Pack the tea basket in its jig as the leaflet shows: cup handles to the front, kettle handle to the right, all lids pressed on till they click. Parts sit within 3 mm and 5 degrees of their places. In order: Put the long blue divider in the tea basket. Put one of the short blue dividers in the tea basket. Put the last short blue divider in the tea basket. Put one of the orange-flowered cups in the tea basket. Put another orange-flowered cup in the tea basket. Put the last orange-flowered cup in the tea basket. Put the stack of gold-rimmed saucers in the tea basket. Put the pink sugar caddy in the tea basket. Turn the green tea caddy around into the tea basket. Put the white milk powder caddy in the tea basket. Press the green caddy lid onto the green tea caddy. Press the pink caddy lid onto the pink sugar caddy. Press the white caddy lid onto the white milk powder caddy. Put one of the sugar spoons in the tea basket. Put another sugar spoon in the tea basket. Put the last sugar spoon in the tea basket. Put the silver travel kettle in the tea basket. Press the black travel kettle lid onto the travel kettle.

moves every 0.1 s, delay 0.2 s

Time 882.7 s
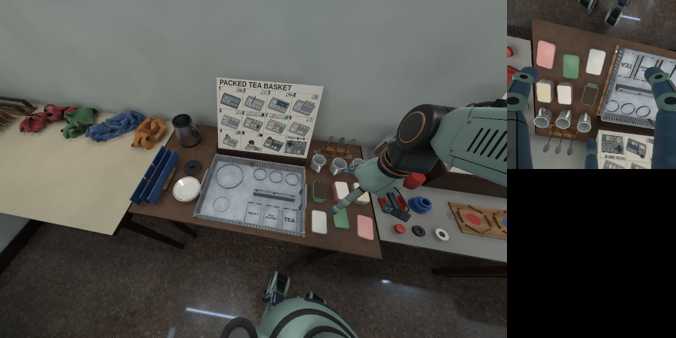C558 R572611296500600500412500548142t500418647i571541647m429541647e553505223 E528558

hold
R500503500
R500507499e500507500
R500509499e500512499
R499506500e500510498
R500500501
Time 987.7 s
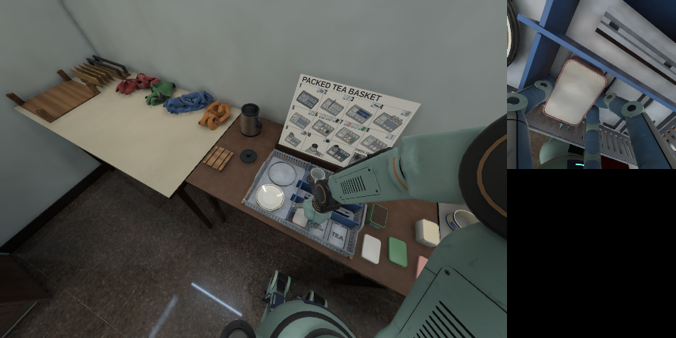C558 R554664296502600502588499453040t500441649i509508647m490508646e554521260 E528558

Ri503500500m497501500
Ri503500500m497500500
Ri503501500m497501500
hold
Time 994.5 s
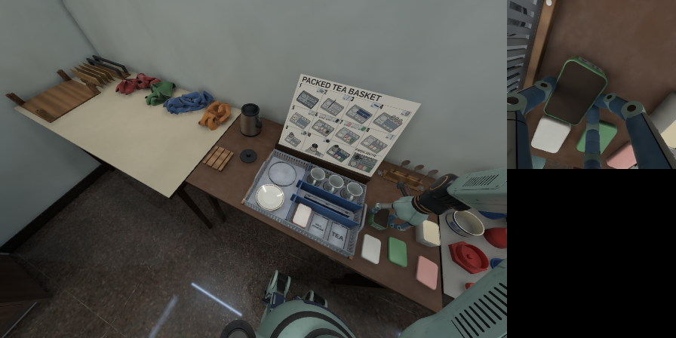C558 R631664294500600500585500448038t500442648i508507647m491507647e591533258 E528558

R499490500500499500500
R498477500500497500500
R494464499500491500500
R489457497500483500500
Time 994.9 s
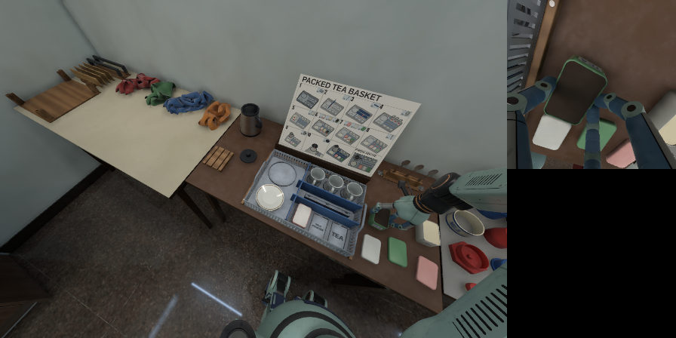C558 R631660294500600500587500450037t500442648i509507648m492507647e589531256 E528558

R484458497500474500500
R480467496499467501500
R479476496499464501500
R479483496499464500500
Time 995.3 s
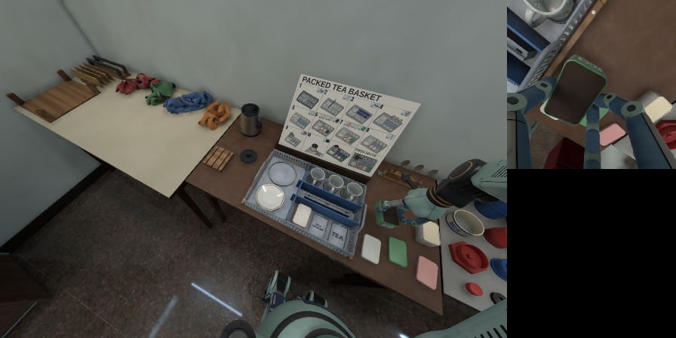C558 R624643293500600500599500485037t500442648i509507648m492507647e579520248 E528558

R478488496500463500500
R478491496500463501500
R478493495500463501500
R478495495499464500500
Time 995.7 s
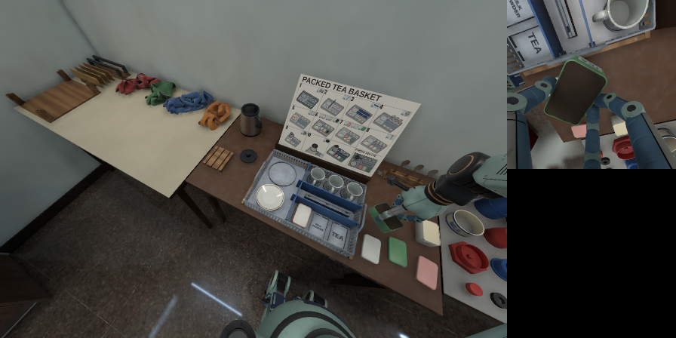C558 R615637291500600500592500539037t500442648i509507648m492507647e572515243 E528558

R478497496499464500500
R478498497500463501500
R478500496500463501500
R478500496500464500500
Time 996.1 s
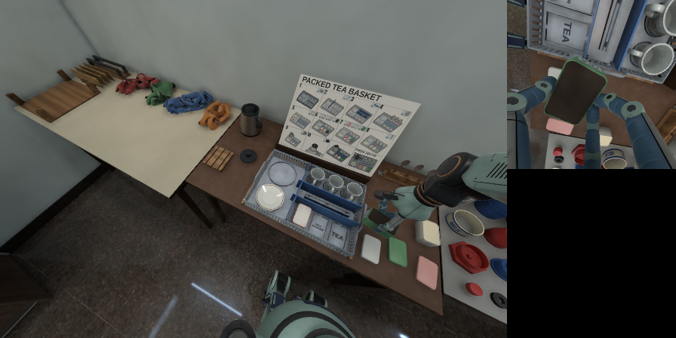C558 R605635289500600500557500582037t500442648i509507648m492507647e567512239 E528558

R478501495500464500500
R478502495500464501500
R478503496499463501500
R479504496499463500500
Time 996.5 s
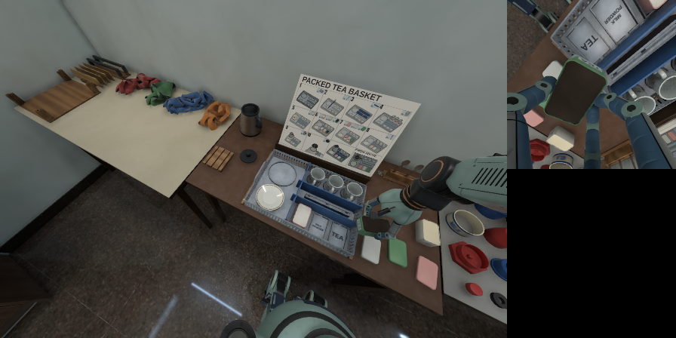C558 R595636287500600500505500600037t500442648i509507648m492507647e563510237 E528558

R478506496500464500500
R478508496500465501500
R478510496500464501500
R479515496500464501500
